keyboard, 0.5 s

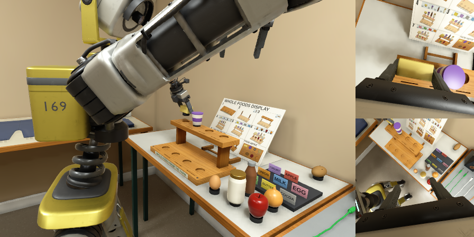R 157 -36 588, 3 87 50, 100 0 -6, 76. L 56 238 1188, 42 87 26, 53 0 -85, 75. Base. Camera 462, 1 24 97, 100 -3 0

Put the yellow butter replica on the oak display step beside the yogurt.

L> f25 x6
